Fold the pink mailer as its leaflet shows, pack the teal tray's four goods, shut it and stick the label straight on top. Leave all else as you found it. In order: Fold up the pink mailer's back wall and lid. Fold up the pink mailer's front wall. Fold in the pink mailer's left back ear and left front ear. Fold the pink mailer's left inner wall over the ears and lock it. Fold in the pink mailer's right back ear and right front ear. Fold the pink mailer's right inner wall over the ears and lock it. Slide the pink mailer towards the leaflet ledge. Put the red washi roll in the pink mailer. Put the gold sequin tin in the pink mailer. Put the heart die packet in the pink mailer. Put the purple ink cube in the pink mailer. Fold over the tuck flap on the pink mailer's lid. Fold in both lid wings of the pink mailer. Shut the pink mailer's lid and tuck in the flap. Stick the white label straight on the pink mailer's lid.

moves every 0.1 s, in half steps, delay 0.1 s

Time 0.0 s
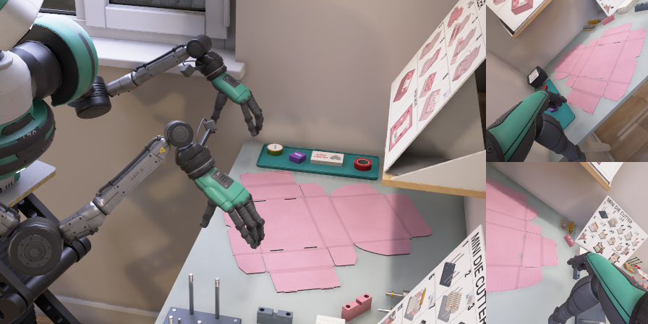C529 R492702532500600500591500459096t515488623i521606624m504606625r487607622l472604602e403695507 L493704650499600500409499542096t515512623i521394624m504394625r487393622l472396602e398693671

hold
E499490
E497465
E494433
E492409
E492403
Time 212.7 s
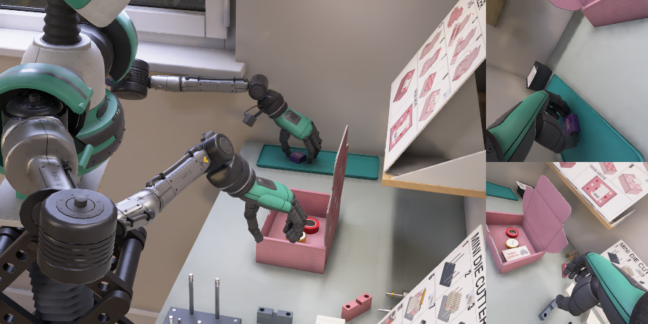C529 R511690511509600502597491524040t514519624i521574625m504575625r487575622l473577609e443634429 L536729656514596524412501547041t515481625i521423626m504426625r488426622l473424609e426677663

Lt500496500i500507500m500505500r500506500l500505500
Lt500495500m500505500r500506500l500505500
Lt500495500i500507500m500506500r500506500l500505500
Lt500500499i501508499m500500499r500506500l500505500
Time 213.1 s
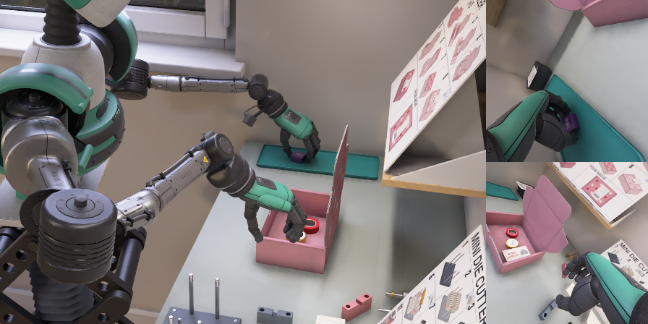C529 R511689511509600502597491524040t514519624i521574625m504575625r487575622l473577609e443634429 L536729656514596524412501547034t515478625i520426626m504430626r488433622l473430609e426677663

Li501508499m500500499r500506500l500505500
Li500507499r500506500l500505500
Li500506500r500506500l500505500
Lt500497500i500501500r500497500l500499500
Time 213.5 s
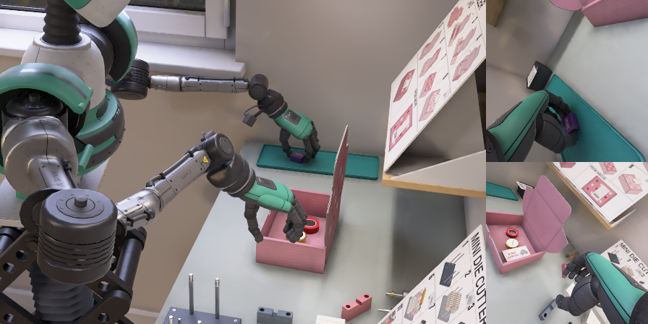C529 R511689512509600502597491524040t514519624i521574625m504575625r487575622l473577609e443634429 L536729657514596524412501547033t515479624i521432626m504430625r488441622l473436609e426677663

Lt500491499i500503499m500502499
Lt501486498i500506498m500504499
Lt501486497i500508498
Lt501486497i500510498m500506499l500501500
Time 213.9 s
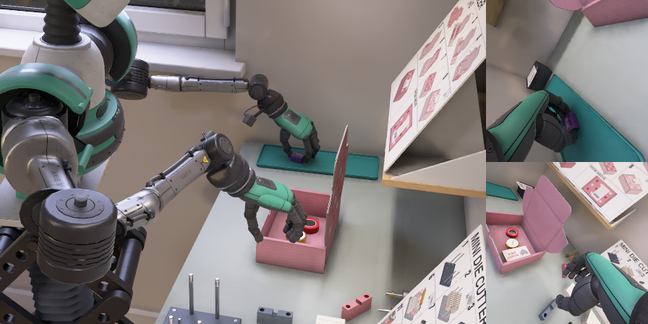C529 R511689512509600502597491524040t514519624i521574625m504575625r487575622l473577609e443634429 L536729657513596524412501547030t515476624i521432625m504430625r488437622l473435609e426677663

Lr500501499
hold
Lr500501500l500501500
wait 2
L499492502
L499466502
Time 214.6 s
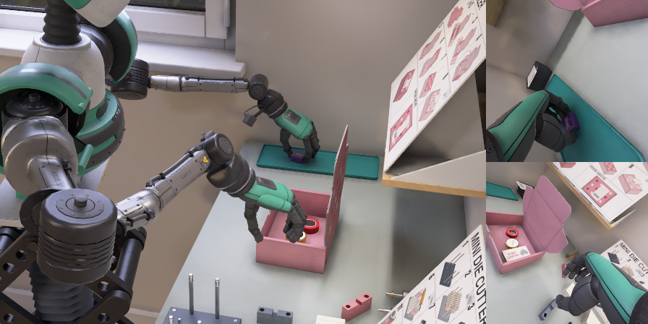C529 R511689512509600502597491524040t514519624i521574625m504575625r487575622l473577609e443634429 L536729657513596524412501547030t515476624i521432626m504431626r488438622l472436609e426677663

L497446475502512501500t500489498i500509498
L489446428502534501500t500491498i500507498m501504498
L482456388500550500500m501504499
L482460373500558500500t500488498i500507498
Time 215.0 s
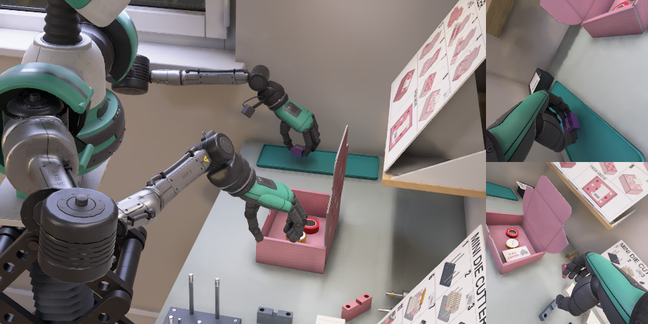C529 R511689512509600502597491524040t514519624i521574625m504575625r487575622l473577609e443634429 L535720648516596523419499559030t515477624i521433626m504431625r488438622l472436609e427673666

L482460373500560500500t500486497i499508498m500504499
L482460373499560502500t501485497
L484464372497562501500m500505498
L491472371497568501500i500509498
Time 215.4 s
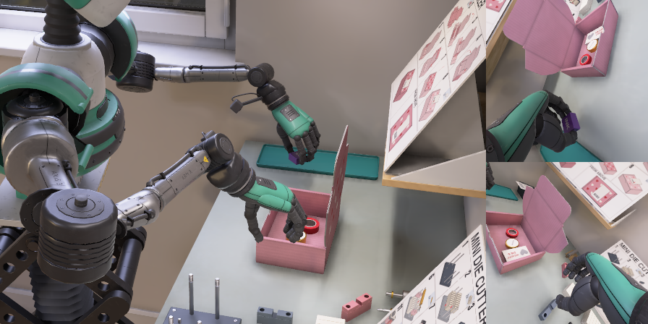C529 R511689512509600502597491524040t514519624i521574625m504575625r487575622l473577609e443634429 L532712623523596515449499586030t515477624i521433625m504431626r488438622l472436609e433673664

L501480368498574499500
L508486367500578500500
L492500373499576502500
L462516384499570502500
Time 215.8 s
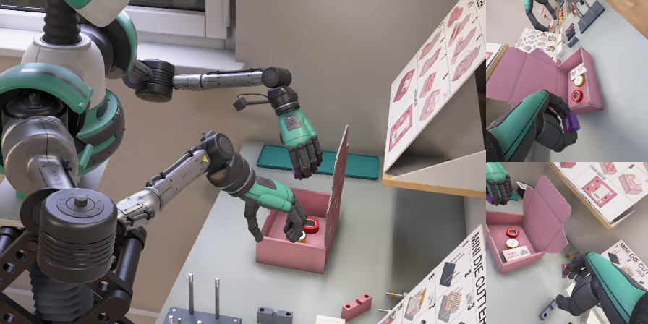C529 R511689512509600502597491524040t514519624i521574625m504575625r487575622l473577609e443634429 L532709599528596503491499600030t515477624i521433626m504431625r488438622l472436609e445676657

L449522416498552499500
L466512457498526499500
hold
Lt501490498i500507498m500504499
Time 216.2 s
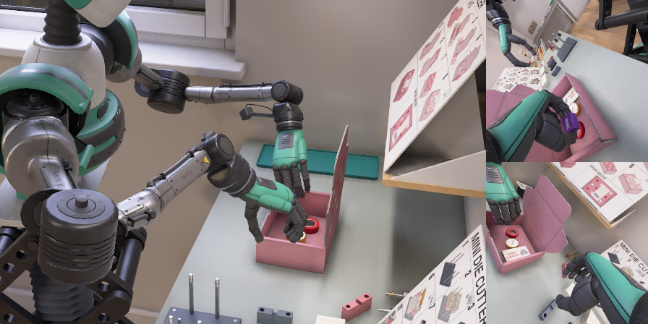C529 R511689511509600502597491524040t514519624i521574625m504575625r487575622l473577609e443634429 L525711581527596493528500596030t515477624i521433626m504431625r488438622l472436609e452679649

hold
L502504501
L500524500i499506499
L501546498
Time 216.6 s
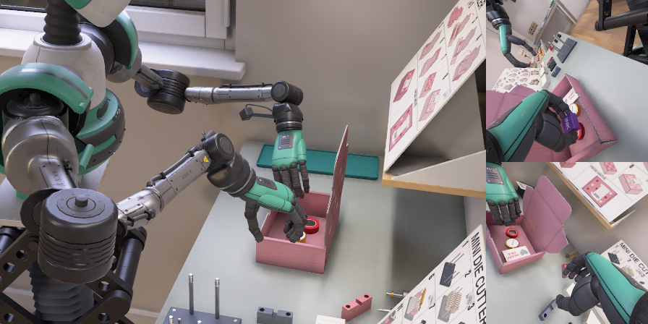C529 R511690512509600502597491524040t514519624i521574625m504575625r487575622l473577609e443634429 L525712582526596492528500596030t515477624i522433625m504431625r488438622l472436609e452679649

L503560499
L502560501
L502546501
L500532500
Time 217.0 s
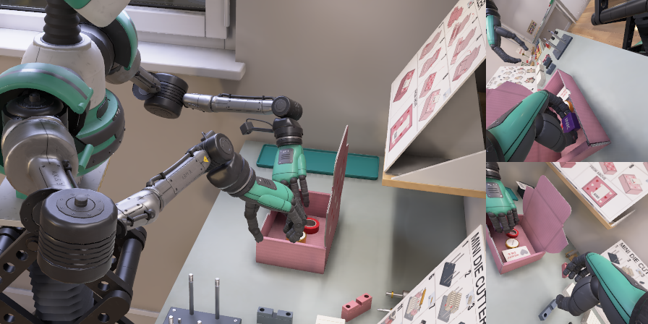C529 R511690512509600502597491524040t514519624i521574625m504575625r487575622l473577609e443634429 L525724581526596492527500596030t515477624i521433626m504431625r488438622l472436609e450682647

L500522500
L498522499
hold
L499506502
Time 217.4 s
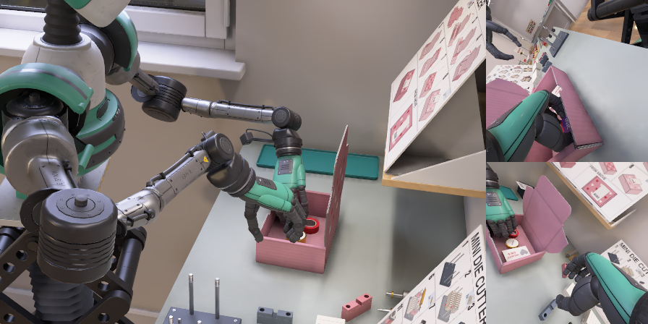C529 R511689512509600502597491524040t514519624i521574625m504575625r487575622l473577609e443634429 L525728581526596492528500596030t515477624i521433626m504431625r488439621l472436609e449683646

Lt501488498i500508498
Lt501486497i500509498
Lt501485497m500505499
Lt501493499i500505499m500503500
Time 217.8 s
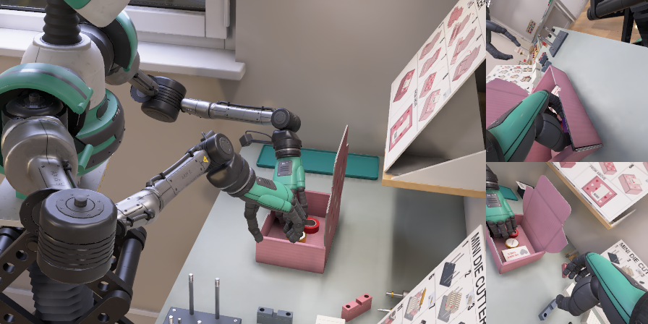C529 R511689512509600502597491524040t514519624i521574625m504575625r487575622l473577609e443634429 L525728581527596492528500596030t515477624i521433626m504431625r488439621l472436609e449683647

Lt500501500i499500500m500501500
Lt500501500i500499500m500499500r500499500l500499500
Lt500501500i500498500m500498500r500498500l500498500
Lt500502500i500498500m500497500r500497500l500497500
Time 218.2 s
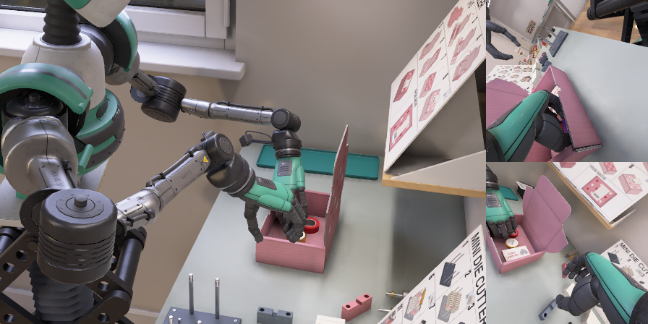C529 R511689512509600502597491524040t514519624i521574625m504575625r487575622l473577609e443634429 L525728581527596492527500596033t515478625i521431626m504430626r488438621l472435609e449683647

L501502503t500503500i500497500m500497500r500496500l500497500
Lt500507499i500493499m500495499r500486501l500489500
Lt500507499r500484501l500488500
Lt500506500i500495500r500484501
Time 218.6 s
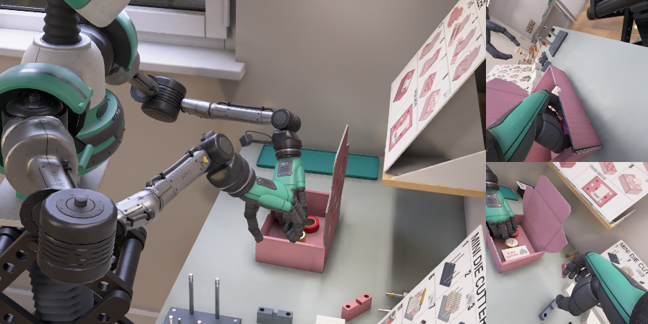C529 R511689512509600502597491524040t514519624i521574625m504575625r487575622l473577609e443634429 L525728581526596493527500596042t515482624i521426625m504425625r488430621l472427609e449683646

Lr500494500
L500488500m500499500r500501500
L500468500
L498438504t500498500
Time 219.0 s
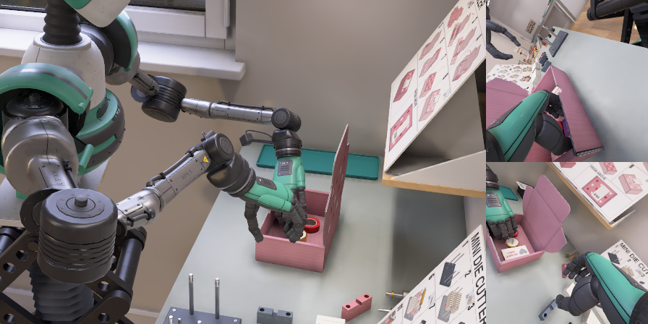C529 R511689512509600502597491524040t514519624i521574625m504575625r487575622l473577609e443634429 L525727581526596493527500596048t515486624i521423626m504424625r488422622l472422609e449683647

L492412508t500497500i500501500
L495410517494492508500t500497500
L507430531485476526500
R506486522500506500500 L518452540476462542500
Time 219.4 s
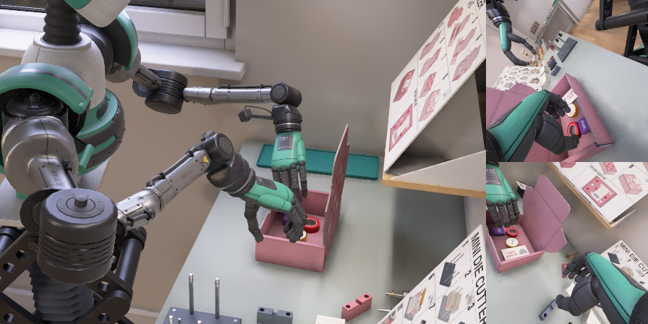C529 R511689512509600502597491524040t514519624i521574625m504575625r487575622l473577609e443634429 L524711584523597491524503597045t515484624i521424626m504424625r488423622l472422609e450679650

R518460560500518500500 L523466544473454549500t500499500
R529438592501526498500 L526470546472450551500
R531430606499528497500e626476592 L526474548471450553500
R531428606499528497500e616468605 L525474549469450552500
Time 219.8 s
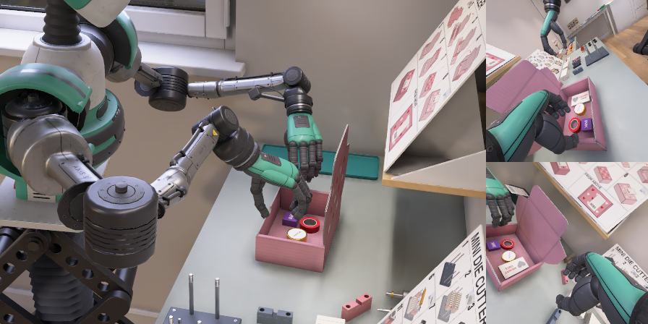C529 R515681524509600502599490511040t514519624i521574625m504575625r487575622l473577609e456633436 L528704592495597476487523596044t515483624i521424626m504423625r488423622l472422609e452678650

R529428606499528497500e603464617 L521474548469450552500
R528428603501528498500e584464620 L521474548472450551500
R528430603501528498500e570462629 L519476547472450551500
R544442597499522497500 L532472544472450551500
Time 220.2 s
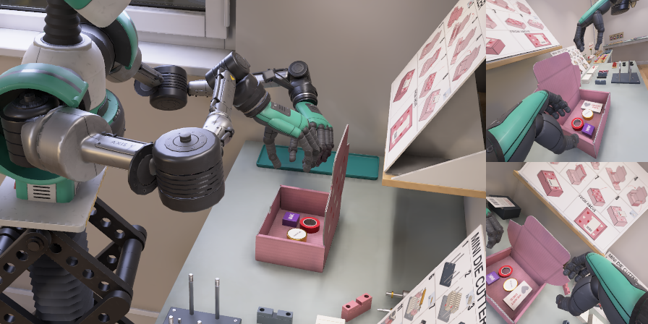C529 R521667544511599499599489492040t514519624i521574625m504575625r487575622l473577609e477627459 L532699601474584452446529579044t515483624i521424626m504423625r488423622l472422609e452678651

R569462583499514497500 L553470539471450553500
R595482568501506498500 L577466534469450552500
R611496555 L590464529469450552500
R594502539e509498560 L592466513474456546500
